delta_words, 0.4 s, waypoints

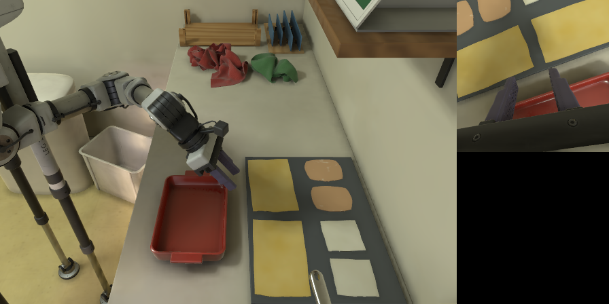R 6 601 617, 62 78 -11, -16 -2 -99, 44. Base. Camera 1604, 0 65 76, 100 0 0

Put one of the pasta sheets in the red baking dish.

R right 107 down 60 away 3 tipaway 1 ccw 10 tipright 1 close 3 B500500500
